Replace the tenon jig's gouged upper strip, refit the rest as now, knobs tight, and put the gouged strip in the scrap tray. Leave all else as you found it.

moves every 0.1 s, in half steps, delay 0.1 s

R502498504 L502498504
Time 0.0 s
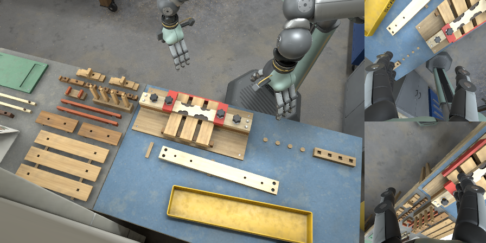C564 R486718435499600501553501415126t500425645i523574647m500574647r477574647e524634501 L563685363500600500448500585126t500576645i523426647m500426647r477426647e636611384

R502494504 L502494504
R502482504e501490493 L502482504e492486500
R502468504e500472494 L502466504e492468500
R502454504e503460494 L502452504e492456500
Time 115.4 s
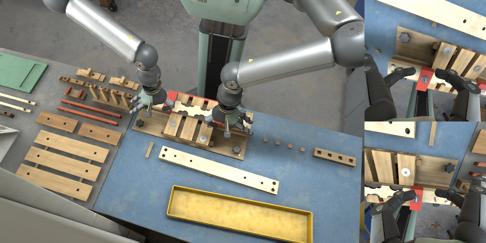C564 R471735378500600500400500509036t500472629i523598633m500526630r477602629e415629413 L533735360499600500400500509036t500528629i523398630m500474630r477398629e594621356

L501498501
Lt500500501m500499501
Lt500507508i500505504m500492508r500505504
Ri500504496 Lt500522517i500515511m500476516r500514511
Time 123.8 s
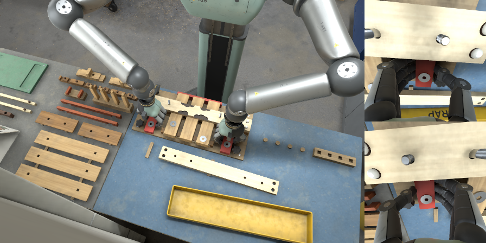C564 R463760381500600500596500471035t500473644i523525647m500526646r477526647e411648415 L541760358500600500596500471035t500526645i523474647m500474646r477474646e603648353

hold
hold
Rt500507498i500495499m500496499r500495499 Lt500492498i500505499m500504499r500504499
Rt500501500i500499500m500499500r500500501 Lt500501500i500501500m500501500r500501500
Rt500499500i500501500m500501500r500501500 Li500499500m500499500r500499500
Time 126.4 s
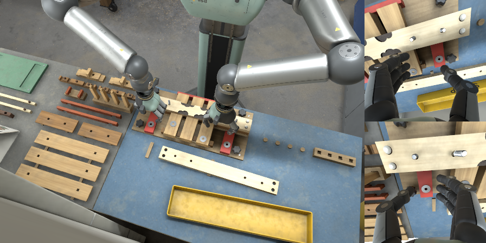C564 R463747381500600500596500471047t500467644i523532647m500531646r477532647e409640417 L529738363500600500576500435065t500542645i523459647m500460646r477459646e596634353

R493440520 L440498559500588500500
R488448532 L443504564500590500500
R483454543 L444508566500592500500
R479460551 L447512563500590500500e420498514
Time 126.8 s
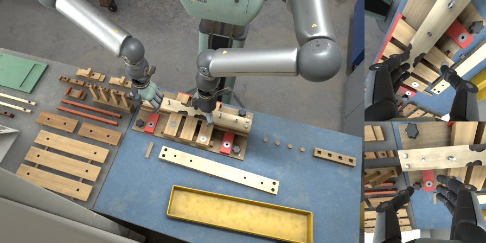C564 R461734386500600500596500471047t500467644i523532647m500532646r477532647e406633423 L515738376500600500520500402065t500542645i523459647m500460646r477459646e578631354

R477462552 L456526552500574500500e431506514
R477462552 L472550534500548500500e449528509
R479462551e482468551 L487554518500524500500e469536505
R481464548e484466550 L499538504e486528501
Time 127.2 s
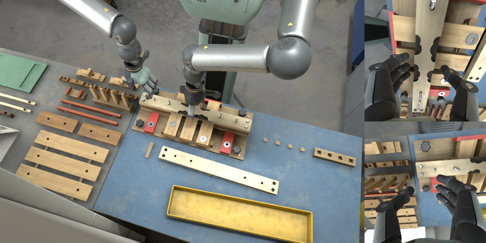C564 R455726397501600500596499471047t500467644i523532647m500532646r477532647e399629434 L507746386501600500473500404065t500542645i523459647m500460646r477459646e563633357

R487470539 L504520501501502501500e499516499
R490478529 L504510501
R495488517 L501504501
L501502501
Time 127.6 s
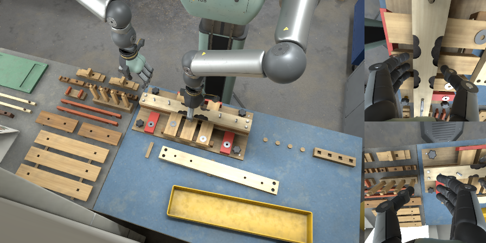C564 R452720405501600500596499471047t500467644i523532647m500532646r477532647e396624444 L507750386500600501470501404065t500542645i523459647m500460646r477459646e561637357

R501498501
hold
hold
hold
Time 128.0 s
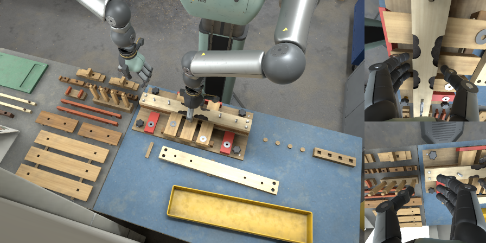C564 R452720405500600500596500471047t500467644i523532647m500532646r477532647e396624445 L507750386500600501471501404065t500542645i523459647m500460646r477459646e561638357

hold
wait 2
R503498500
hold
hold
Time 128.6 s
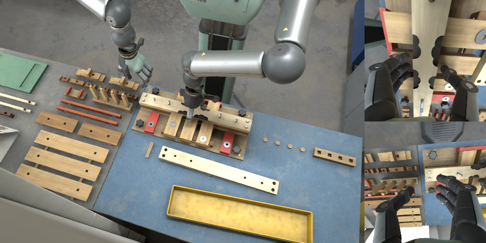C564 R452720405500600500596500471047t500467644i523532647m500532646r477532647e396624445 L507750386500600501471501404065t500542645i523459647m500460646r477459646e561638357

hold
L503498500t500496500i500503500m500504500r500504500
L501498499t500493500i500507500m500507500r500507500
Lt500490500i500510500m500510500r500510500
Lt500488500i500512500m500511500r500511500
Lt500494500i500502500m500503500r500503500
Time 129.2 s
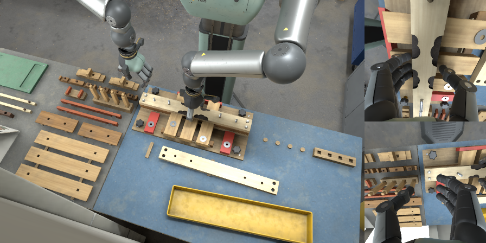C564 R452720405500600500596500471047t500467644i523532647m500532646r477532647e396624445 L506750385500600501471501404055t500538645i523464647m500465646r477465647e561637357

Lt500488497i500505499m500506499r500506499
R503498500 Lt500478493i500510497m500510497r500510497
Lt500476492i500512497m500513497r500512497
Lt500474491i500516496m500517496r500517496
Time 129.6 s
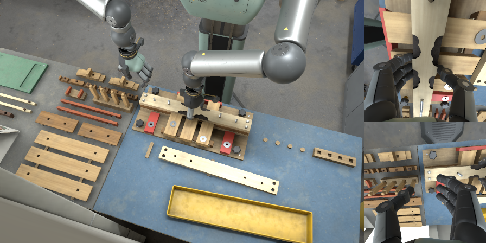C564 R452720405500600500596500471047t500467644i523532647m500532646r477532647e396624445 L506750386500600501471501404047t500532644i523467647m500467646r477467647e561638357

Lt500475492
L503496500
L503494500
L503488500
L503482500
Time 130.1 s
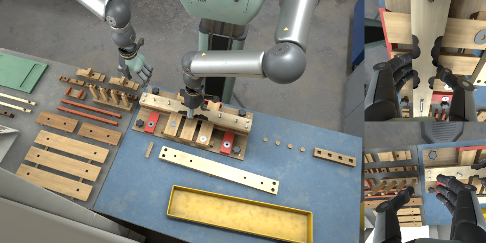C564 R452720405500600500596500471047t500467644i523532647m500532646r477532647e396624445 L507750385500600501471501404046t500531644i523468646m500468646r477468646e561638357

L501474501
L501468501
L503460500
L503458500499500501500
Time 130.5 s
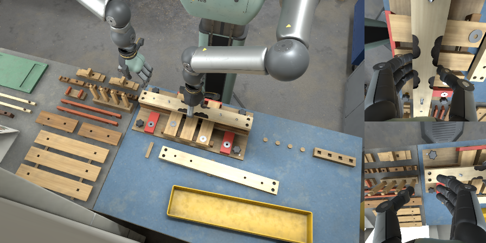C564 R452720405500600500596500471047t500467644i523532647m500532646r477532647e396624445 L507745386500600501471501404046t500532644i523468646m500468646r477468646e562635357

L503458500
L503464500
L500472500
L503482500
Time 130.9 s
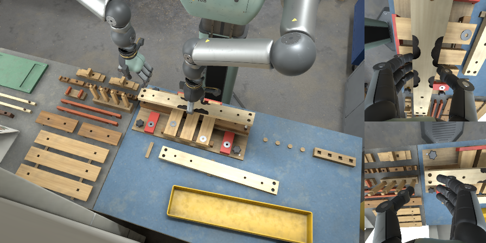C564 R452720405500600500596500471047t500467644i523532647m500532646r477532647e396624445 L506737385500600500470500404046t500532644i523468646m500468646r477468646e564629357

L504488501
hold
hold
hold
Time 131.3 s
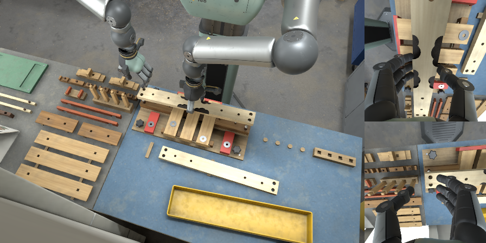C564 R452720405500600500596500471047t500467644i523532647m500532646r477532647e396624445 L507736385500600500471500404046t500532644i523468646m500468646r477468646e564628357

L511498488
L522498469
L536496444
L547496426e558488492
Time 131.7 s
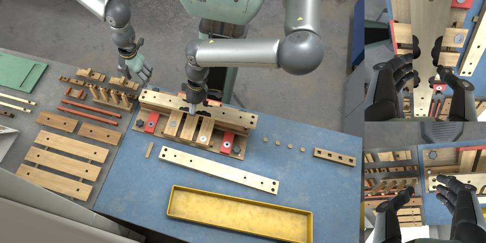C564 R451720405501600500596500471047t500467644i523532647m500532646r477532647e396624445 L509736381500600500470500404046t500532644i523468646m500468646r477468646e567628356

L553496416e565486493
L553494416
L552496418
L552498418
